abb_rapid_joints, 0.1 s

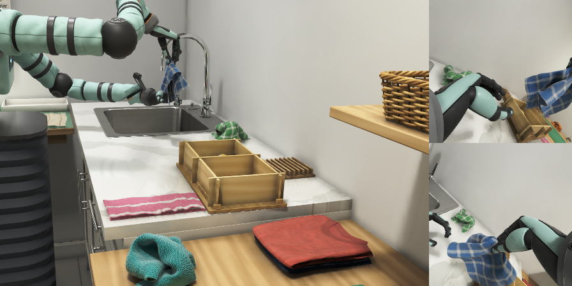R joints 82 37 -55 102 83 -117 112, 536 -45 299, 17 -1 -98, 98 -4 17, 0, tips 10 31 106, 14 43 105, 6 43 108. L joints 35 31 -33 77 136 -32 12, 555 52 154, -9 -100 -4, -100 9 0, 27, tips 12 -19 105, 18 -58 105, 3 -58 105. Torso joints 361. Base. Camera 167 -1450 443, 33 90 -27, 94 -34 3
T_ROB_R: MoveAbsJ [82.0,37.1,-55.2,101.6,82.6,-116.8,112.4], vmax, fine, tool0;
T_ROB_R: g_MoveTo 0.0;
T_ROB_R: Set_thumb [10.1,30.8,106.3];
T_ROB_R: Set_index [14.5,42.9,105.5];
T_ROB_R: Set_middle [5.8,42.7,107.8];
T_ROB_L: MoveAbsJ [34.8,31.2,-33.4,77.4,136.2,-32.4,12.2], vmax, fine, tool0;
T_ROB_L: g_MoveTo 26.6;
T_ROB_L: Set_thumb [12.3,-19.2,104.7];
T_ROB_L: Set_index [17.8,-58.4,105.1];
T_ROB_L: Set_middle [3.2,-58.5,105.3];
Set_torso [361.3];
Set_base [0.0,0.0,0.0];

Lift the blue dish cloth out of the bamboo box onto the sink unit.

T_ROB_R: g_MoveTo 0.6;
T_ROB_R: Set_thumb [14.4,54.2,98.9];
T_ROB_R: Set_index [16.5,29.1,99.6];
T_ROB_R: Set_middle [4.4,32.8,102.8];
T_ROB_L: MoveAbsJ [35.3,30.6,-33.0,76.2,137.0,-34.0,11.9], vmax, fine, tool0;
T_ROB_L: g_MoveTo 26.3;
T_ROB_L: Set_thumb [12.2,-19.5,104.7];
T_ROB_L: Set_index [17.9,-59.2,105.2];
T_ROB_L: Set_middle [3.2,-58.6,105.3];
Set_base [0.1,0.0,0.0];
